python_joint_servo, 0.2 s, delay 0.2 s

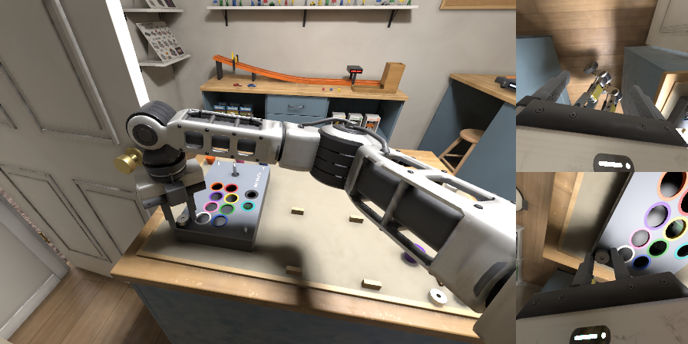R joints 81 8 -79 78 79 -98 58, 469 16 70, 0 0 -100, 18 -98 0, 32. L joints 109 95 -79 133 -70 113 -93, 250 360 194, 0 0 -100, 71 -70 0, 110. Torso joints 389. Base. Camera 122 -29 418, 76 -27 -59, -34 -94 0
right.servo_j([1.421, 0.134, -1.374, 1.353, 1.385, -1.707, 1.013])
right.gripper.move(0.032)
left.servo_j([1.910, 1.664, -1.377, 2.322, -1.214, 1.972, -1.619])
left.gripper.move(0.110)
torso.move(0.389)
base.move(0.000, 0.000, 0.000)

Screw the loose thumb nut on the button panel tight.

right.servo_j([1.449, 0.131, -1.406, 1.345, 1.417, -1.693, 0.042])
left.servo_j([1.913, 1.661, -1.374, 2.319, -1.210, 1.976, -1.618])
torso.move(0.388)
